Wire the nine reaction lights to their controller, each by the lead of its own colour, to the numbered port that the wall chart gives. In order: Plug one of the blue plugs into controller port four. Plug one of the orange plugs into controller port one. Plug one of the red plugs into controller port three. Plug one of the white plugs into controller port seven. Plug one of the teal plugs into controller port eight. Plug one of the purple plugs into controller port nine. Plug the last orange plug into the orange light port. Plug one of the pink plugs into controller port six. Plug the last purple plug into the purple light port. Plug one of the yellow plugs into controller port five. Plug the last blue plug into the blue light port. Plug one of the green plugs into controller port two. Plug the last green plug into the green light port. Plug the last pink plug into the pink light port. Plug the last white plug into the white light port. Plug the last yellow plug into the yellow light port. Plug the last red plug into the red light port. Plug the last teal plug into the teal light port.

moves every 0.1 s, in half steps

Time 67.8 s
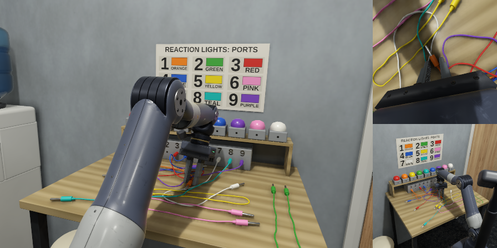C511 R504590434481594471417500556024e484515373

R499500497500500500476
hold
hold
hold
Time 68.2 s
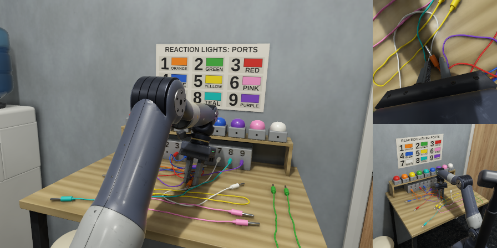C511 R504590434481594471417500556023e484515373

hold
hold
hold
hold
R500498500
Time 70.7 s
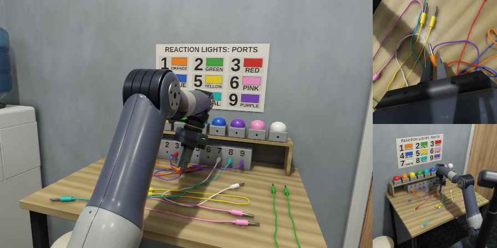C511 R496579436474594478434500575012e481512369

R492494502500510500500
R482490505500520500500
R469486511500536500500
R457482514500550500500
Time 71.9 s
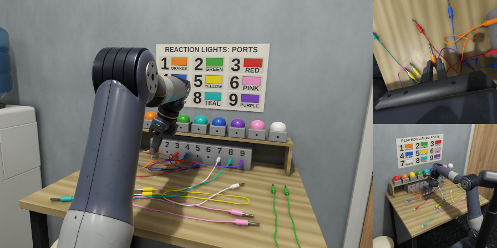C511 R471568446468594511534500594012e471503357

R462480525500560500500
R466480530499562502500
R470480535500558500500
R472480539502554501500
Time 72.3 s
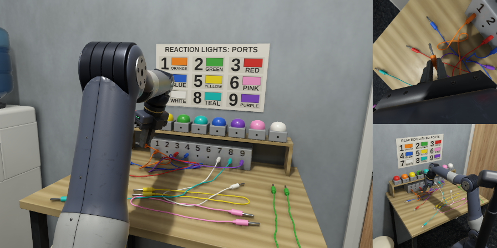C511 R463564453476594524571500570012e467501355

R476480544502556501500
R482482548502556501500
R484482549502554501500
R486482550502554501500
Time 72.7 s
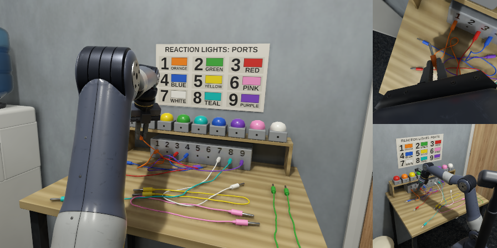C511 R458560464488594532594500535012e463503359

R488484550503554499500
R487484552503556499500
R486482550502556501500
R488484547502552501500
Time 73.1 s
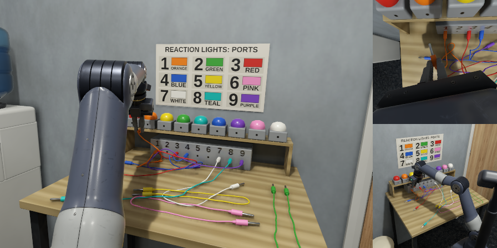C511 R456557474501593536600499500012e459509369

R493488543503542499500
R497494541503530499500
R502500537502516501500
R504506529
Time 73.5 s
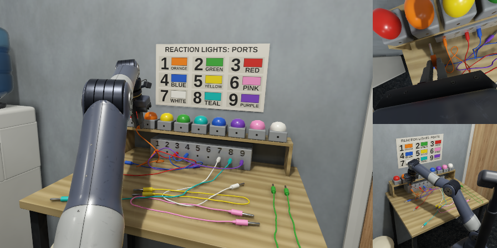C511 R454555484511593535596500472012e456519381

R506504516
hold
hold
hold
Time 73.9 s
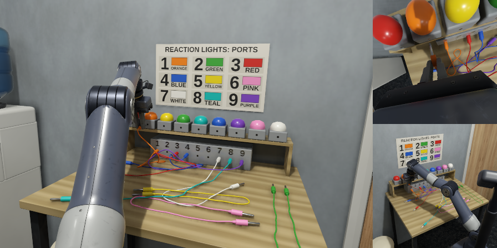C511 R455556487511593535596500471012e456521384

hold
hold
R501496498
hold
hold
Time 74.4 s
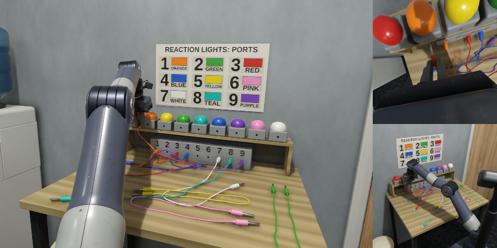C511 R455556487511593535596500471012e456521384

hold
hold
hold
R504498501503502499500
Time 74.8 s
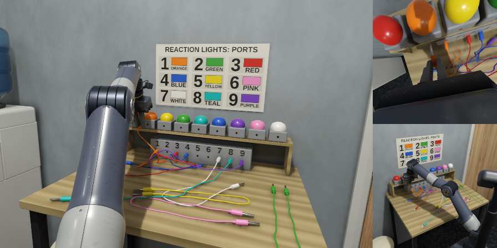C511 R455556487511593535596500471012e456521384

R506498506504502498500
R507498512
R507498514503500499500
R510498521
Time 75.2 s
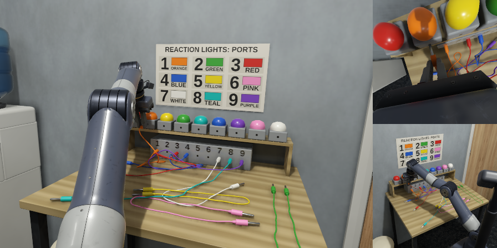C511 R456556490512592537596500470012e456523386

R511498527
R509500526
R508500517
R504500508
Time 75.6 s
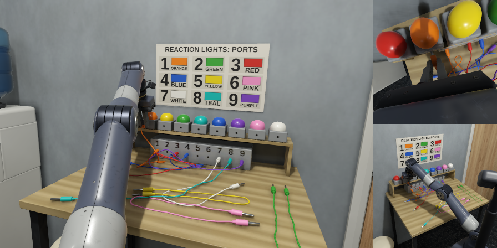C511 R457556494512592536595500470013e457533394

hold
hold
hold
R504502505e501478491
Re501458484
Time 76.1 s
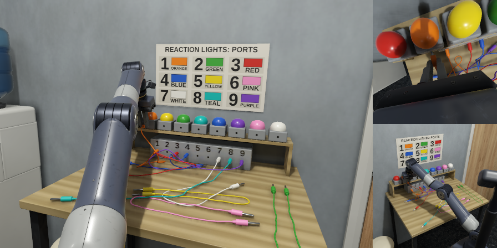C511 R457556494511592537596500470013e457532393

Re502448482
Re501446484
Re500446486
Re501450488
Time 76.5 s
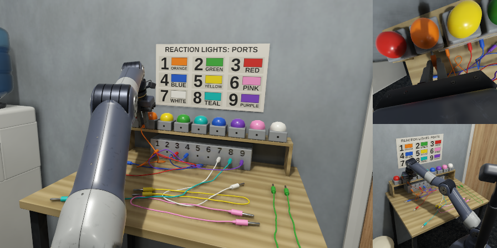C511 R457556494511592537596500470013e457520390

Re501456491
R504500508e501466496
Re499476497
hold
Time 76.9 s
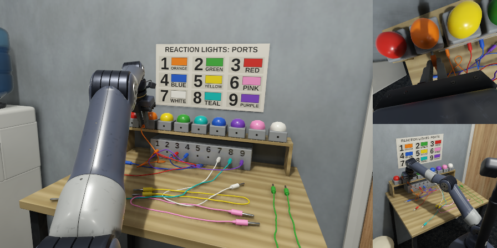C511 R457556494511593536596500470013e457513389

hold
R503500502
R498500482504500498500
R493500467504500498500
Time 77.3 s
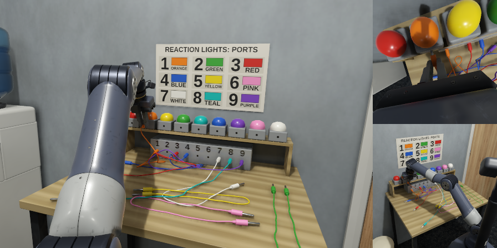C511 R457556492512592538596500471013e457510386

R500500493
R512498532
R517500543
R512500532
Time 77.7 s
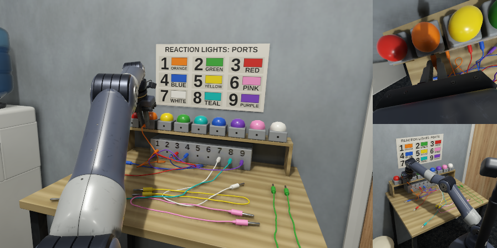C511 R458556496512592537596499470013e457515390

R510500521
R508500517
hold
R508500517
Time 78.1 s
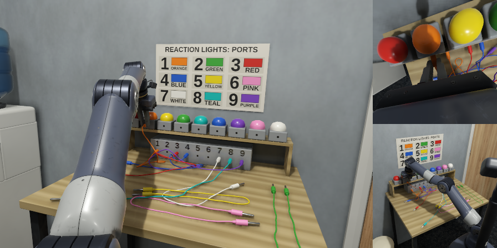C511 R458556496512593535595499470013e457518393

R507500512
R504500505
hold
R504500505
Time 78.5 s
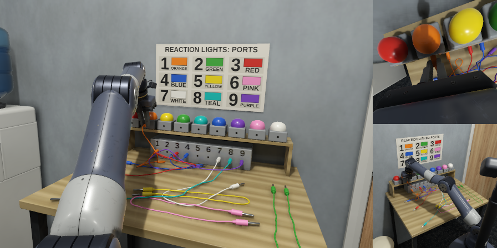C511 R458556496512592537596499470013e457516391

hold
hold
R504500505503500499514
hold
hold
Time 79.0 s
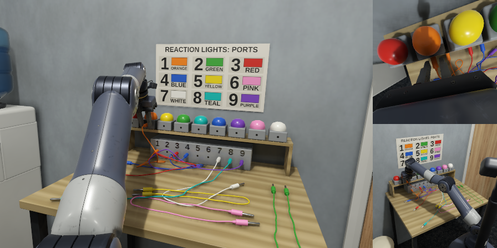C511 R458557497512592537595499470027e457516391

hold
R500488493
R499476487
R508468469503506499500
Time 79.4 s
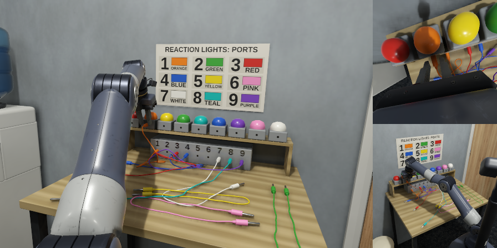C511 R458554496513592538595499470027e457515390

R528466444504518498500
R545476425505528496500
R555500421505532496500
R562518421503536495500
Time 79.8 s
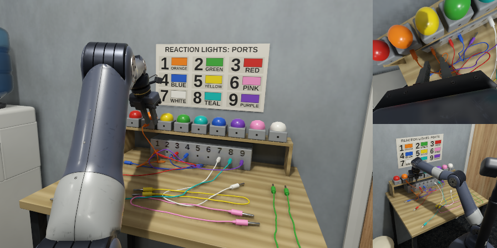C511 R466551483521590538589499454027e459499375

R567524417503538492500
R567528415503538492500
R567530415503538492500
R565528416503538492500
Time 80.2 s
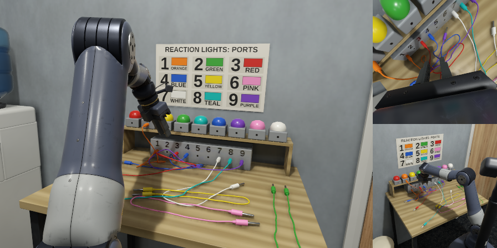C511 R481557465536587533572496430027e461491361

R565528416503538492500
R565528416503536492500
R565530416503536492500
R565530413503538492500
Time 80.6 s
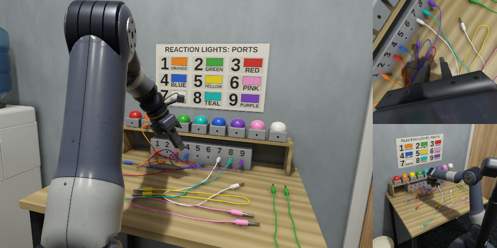C511 R497564444550584522546495412027e464486352

R565528413501538491500
R565528413502538489500
R565530413504540491500
R565530413503540492500
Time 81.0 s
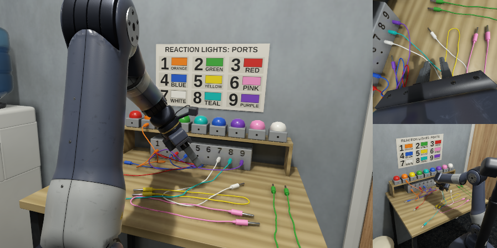C511 R509570428559580510522495403027e466485346

R561528416503538492500
R561528416503536492500
R562528414503538492500
R562530414503538492500
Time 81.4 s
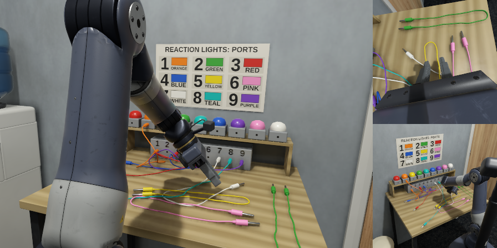C511 R525577407564576492490498401027e468484344

R559528419503536492500
R548524431502530494500
R532516452501522496500
R519508472501512496500
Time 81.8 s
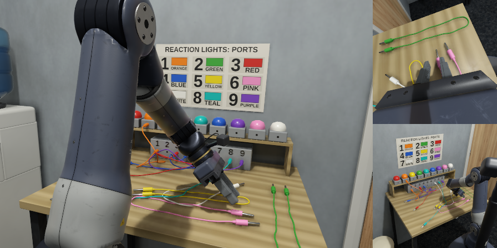C511 R533582395565574481472500404027e472484344

R508502488
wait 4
R500500500
R501502503
hold
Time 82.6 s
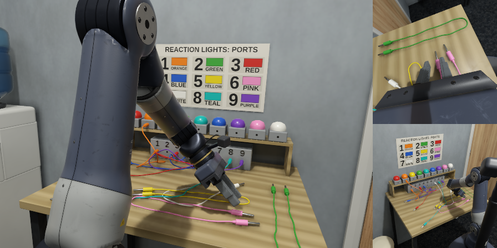C511 R534582393565573480470500404027e472484344

R500500500
hold
hold
R501508496
R500518493
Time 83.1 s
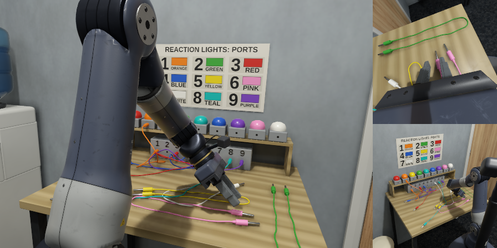C511 R534582394565573480470500404027e472485345

R498524492
R499524494
R499522497
R501518498500502500474
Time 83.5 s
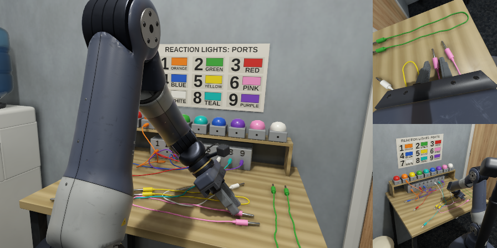C511 R534588392565573480470500404027e473486347

R501510498
hold
hold
R500496500
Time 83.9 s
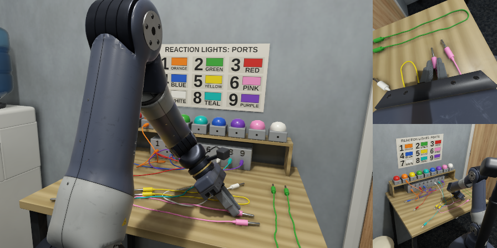C511 R534589392565573479470500405013e474486348

R500484500
R499468504500498500500
R498458521500490500500
R493456539500478500500
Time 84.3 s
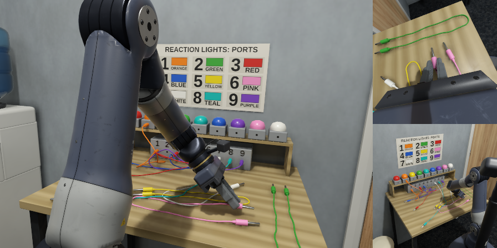C511 R534584394566573481473500404013e472485345

R489468555500460500500
R486482565500446500500
R483488575500438500500
R480488580500438500500
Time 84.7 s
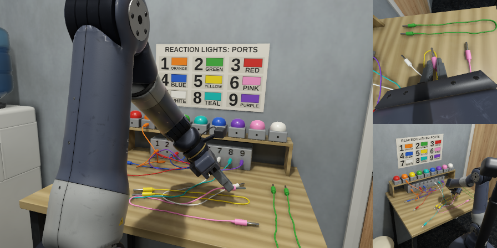C511 R531579408568573506509499400013e470483341

R478488584500436500500
R476488583502438501500
R476488583502436501500
R476488580502438501500
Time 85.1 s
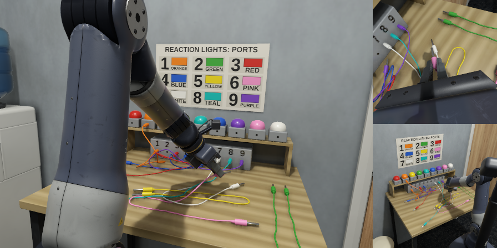C511 R526576424560574532548499412013e469483340

R475490577499440502500
R474490572499442502500
R477492564502448501500
R481492554502452501500
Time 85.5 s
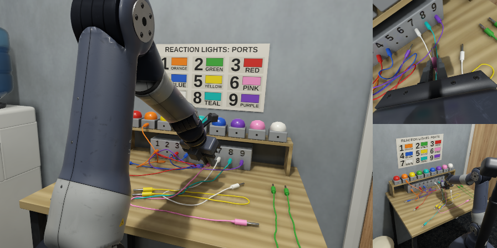C511 R520574442537574556584499445013e472484343

R484496549502454501500
R486500560502464501500
R493510575500478500500
R500524579500488500500
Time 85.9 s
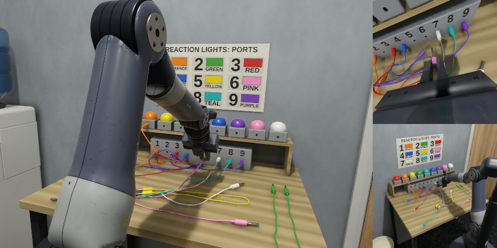C511 R517574454522574563594500467013e476487351

R507534572
R509534554
R508528532
R504514512
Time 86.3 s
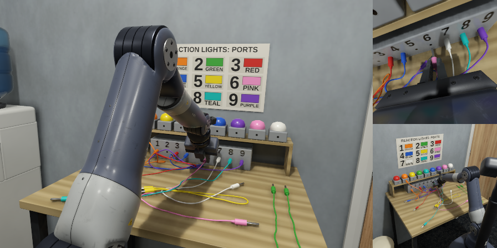C511 R519582468520574564595500470013e480494363

hold
R501498498
hold
hold
hold
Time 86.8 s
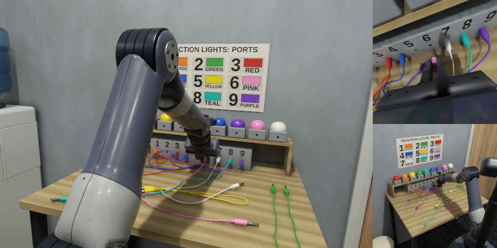C511 R519583469520574564595500470013e480494364

hold
R499498497
hold
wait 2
R501498503503500499500
